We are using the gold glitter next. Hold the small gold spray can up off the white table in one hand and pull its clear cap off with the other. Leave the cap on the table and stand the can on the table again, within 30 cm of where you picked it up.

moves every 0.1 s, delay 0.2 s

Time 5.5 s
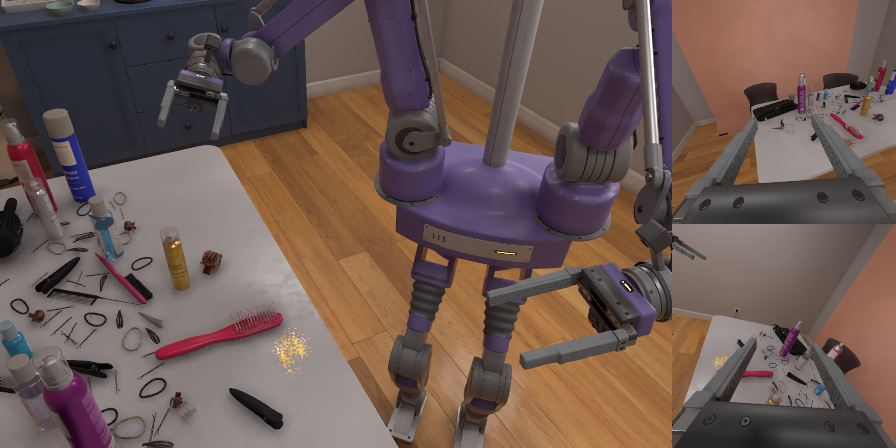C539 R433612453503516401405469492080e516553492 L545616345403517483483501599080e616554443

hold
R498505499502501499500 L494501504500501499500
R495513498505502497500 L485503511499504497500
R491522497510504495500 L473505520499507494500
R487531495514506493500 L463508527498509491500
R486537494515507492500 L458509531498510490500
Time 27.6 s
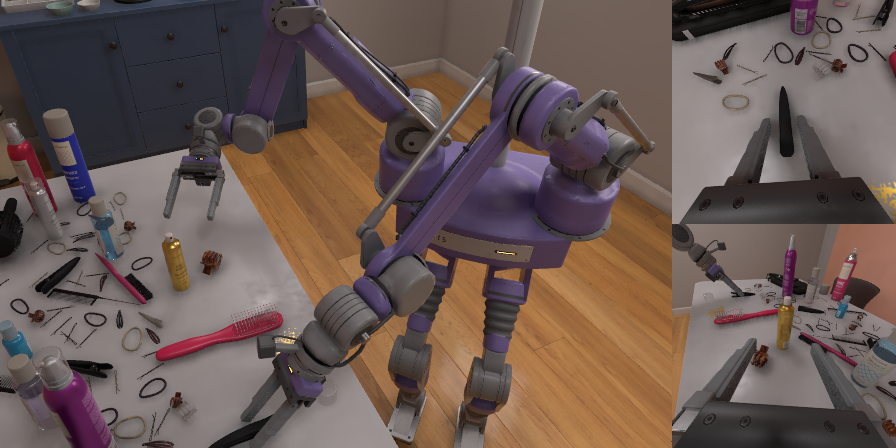C539 R421669464493534406400500507080e478575502 L464691357441576474460500592031e569588423

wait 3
L500497500
L500494500
L500494502500504500500
L500496504500510500500
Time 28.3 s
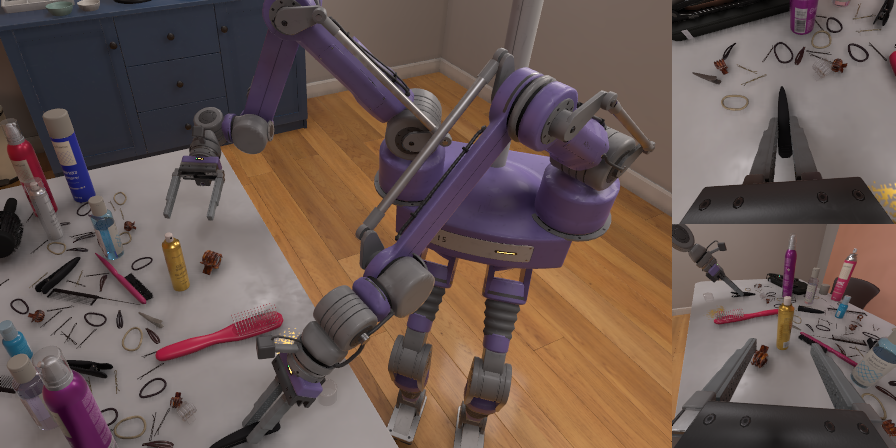C539 R421669464493534406400500507080e477575502 L464691357441576474460500592016e569588423

L500497505500515500500
L500497506501518500500
L500497507501519500500
L501498507500519500500
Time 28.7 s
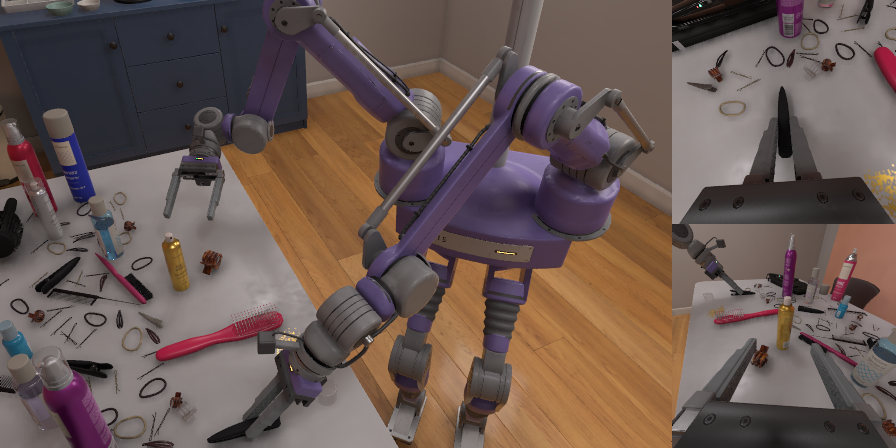C539 R421669464493534406400500507080e477575503 L464689359438577482472500596016e570587423

L501499508500520500500
L501499508500520500500
L502500508500519500500
L502502508500519500500
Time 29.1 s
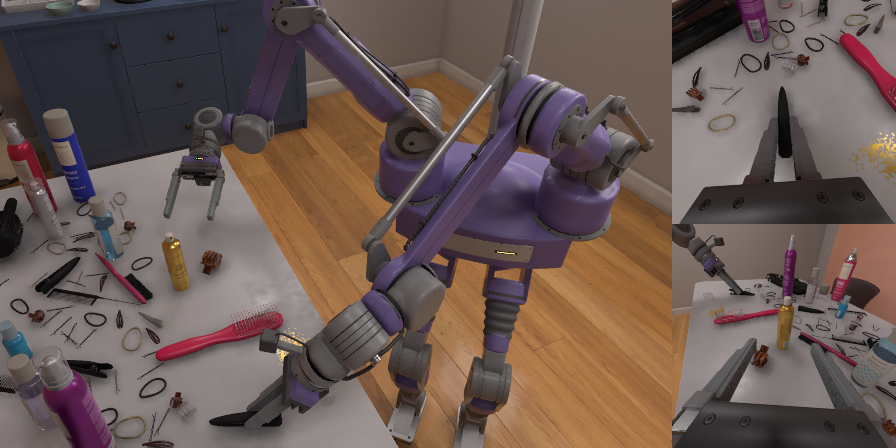C539 R421669464493534406400500507080e477575502 L464688362436577500500500600016e571590420

L502503508500520500500
L502503507500520500500
L502503506501519500500
L502503506501518500500
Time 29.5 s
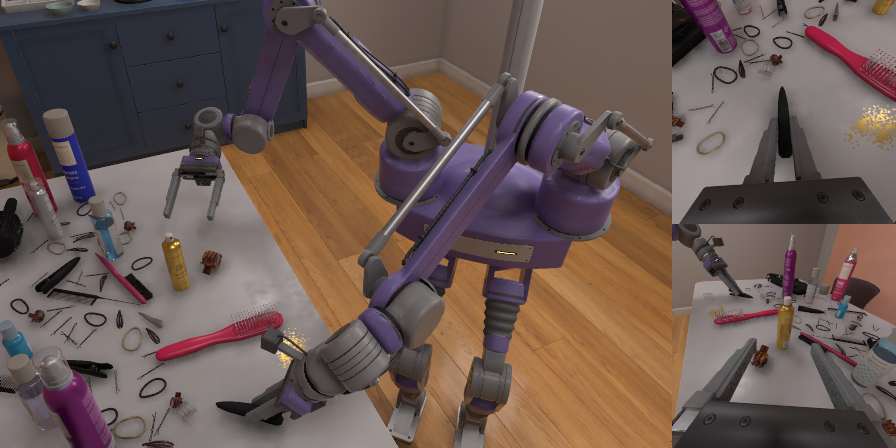C539 R421669464493534406400500507080e477575503 L465689365439577518529500596016e570595416

L502503505500516500500
L502503504500512500500
L501504503500507500500
L500505501500502500528
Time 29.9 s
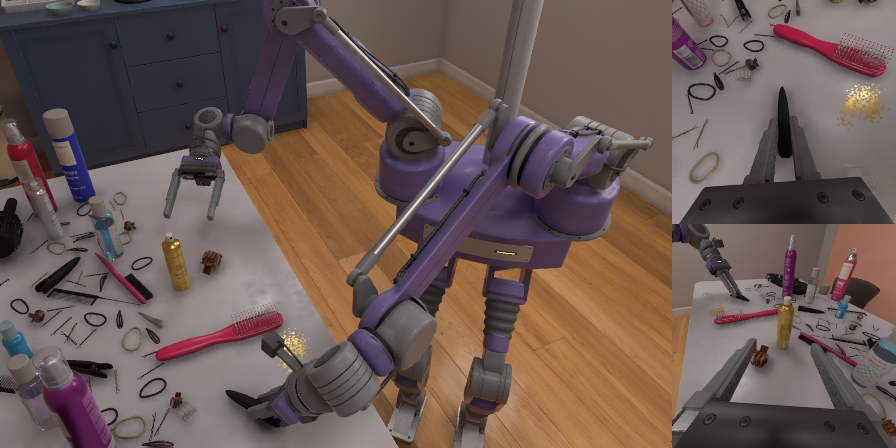C539 R421669464493534406400500507080e477575503 L466690368446577534553500585016e568603413

hold
L500501500500500500500
hold
hold
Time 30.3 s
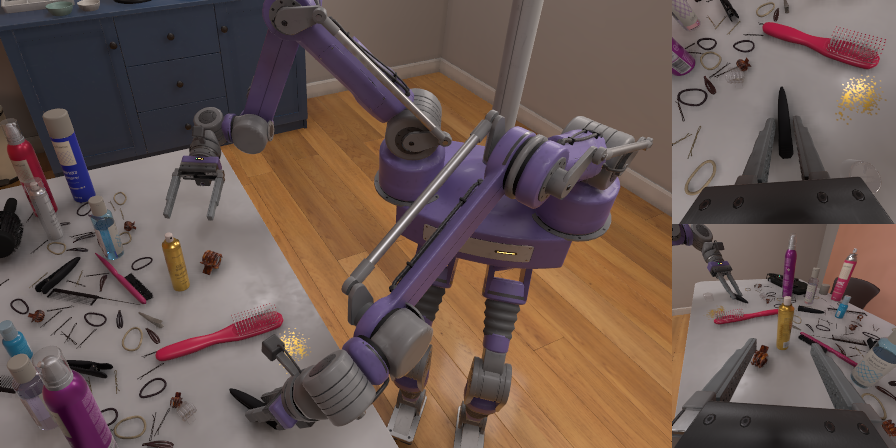C539 R421669464493534406400500507080e477575503 L466692369448577537558500581033e567606412

hold
L500499500
L502494498
L505486496
L510474493
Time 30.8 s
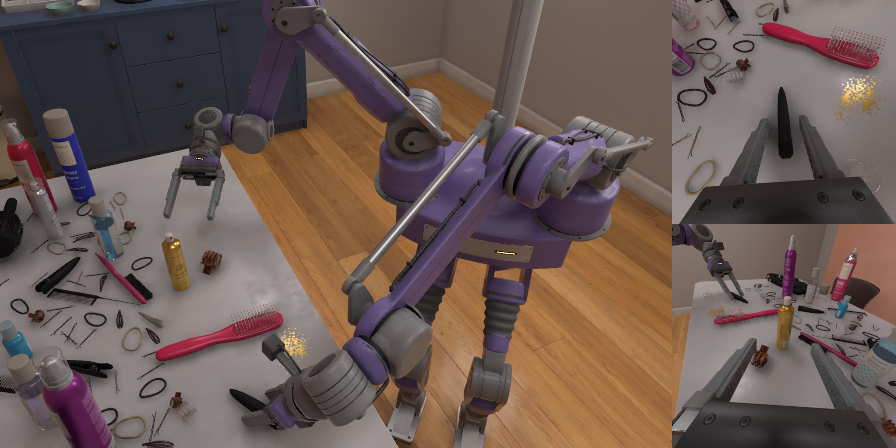C539 R421669464493534406400500507080e477575503 L466691369448577538558500581044e567606412

L513465491
L515461489
L515462490
L512469492
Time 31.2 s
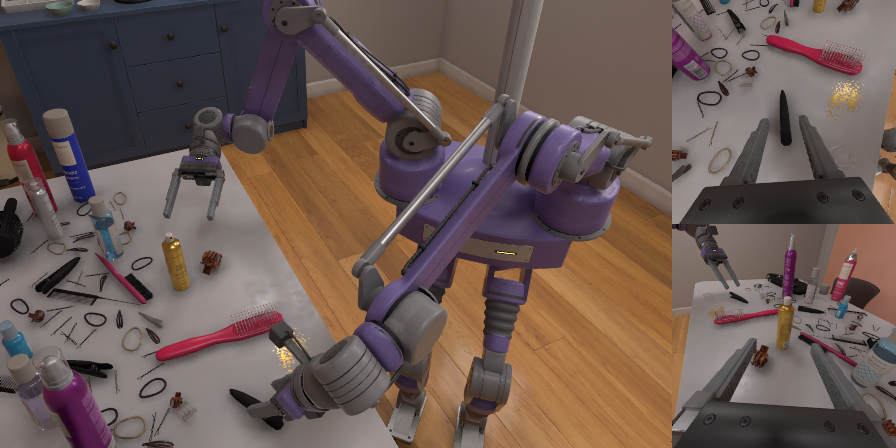C539 R421669464493534406400500507080e477575502 L471679365448577537558500581044e570600413

L508478494
L504488497
hold
L500500500
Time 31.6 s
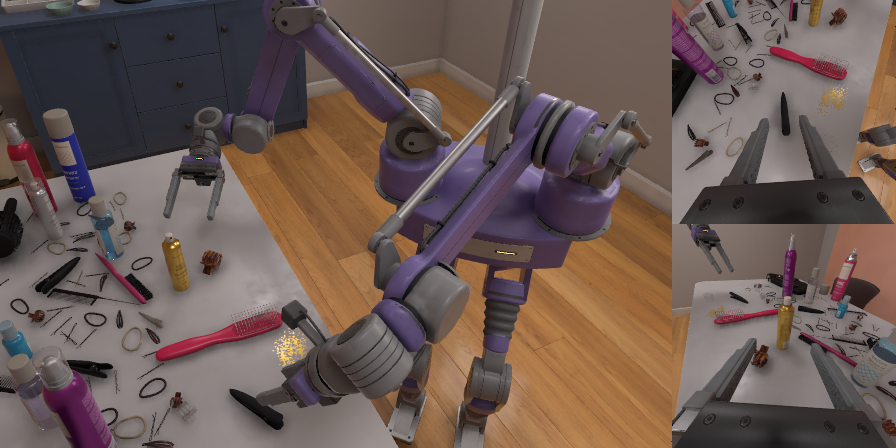C539 R421669464493534406400500507080e477575503 L475667362448577538558500581044e575593414

hold
hold
hold
hold
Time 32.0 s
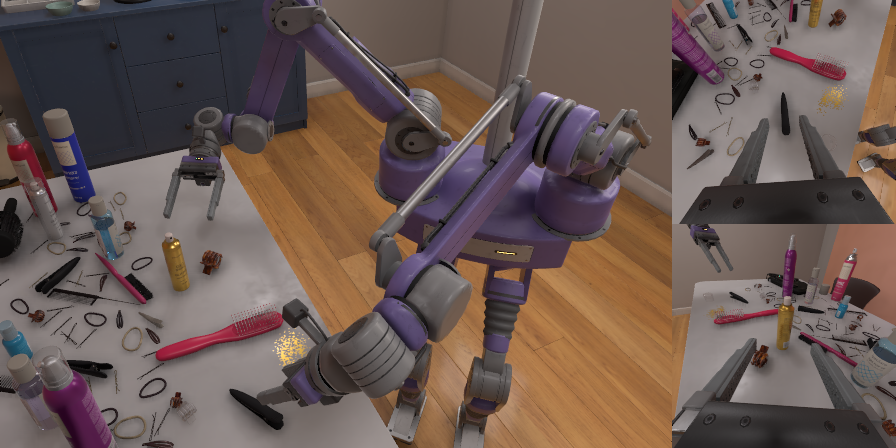C539 R421669464493534406400500507080e477575502 L475667362448577538558500581044e575593414

hold
hold
hold
hold
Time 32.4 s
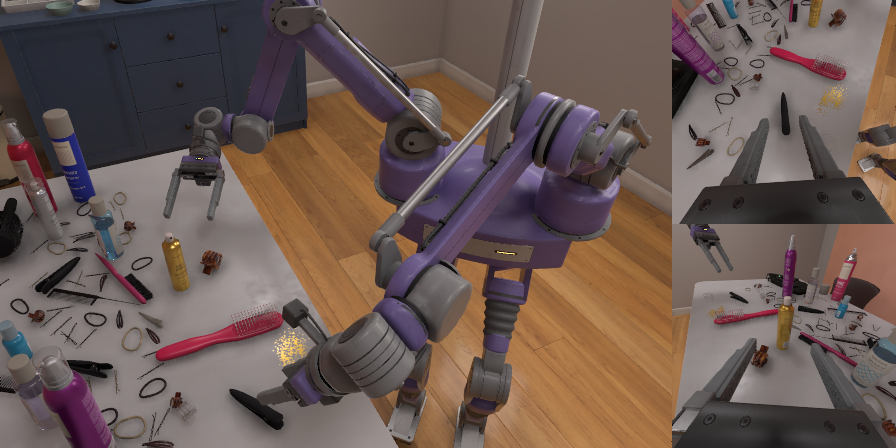C539 R421669464493534406400500507080e478575502 L475667362448577538558500581044e575593414

done
